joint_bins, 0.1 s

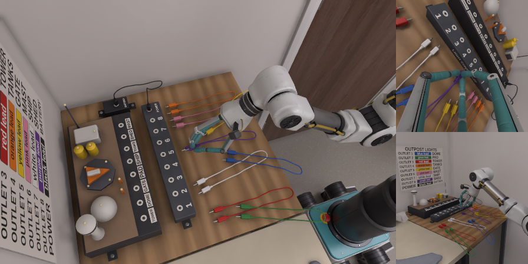R joints 10 -2 6 113 -3 -83 59, 607 -319 70, 62 -7 -78, 30 -90 32, 5, tips 0 -11 199, 3 2 198, -9 6 199. Torso joints 422. Base. Camera 756 39 802, -20 -47 -86, -95 32 5

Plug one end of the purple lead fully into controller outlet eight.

134 138 124 131 134 118 114 0 128 128 128 128 128 128 129 127 128 128 128 128 128
